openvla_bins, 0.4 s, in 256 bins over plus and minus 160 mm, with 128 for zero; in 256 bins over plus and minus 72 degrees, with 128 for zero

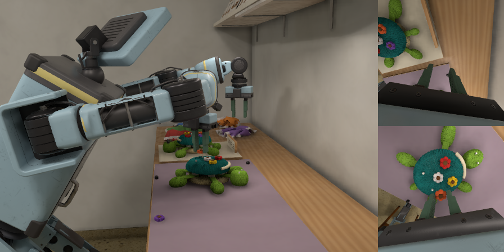R 40 76 1179, 4 98 19, 79 8 -60, 28. L 216 -49 1496, 3 98 18, 92 4 -39, 39. Base. Camera 440, -3 -98 -19

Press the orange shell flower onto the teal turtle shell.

112 132 136 128 134 129 2 128 128 128 128 128 128 90 128 128 128
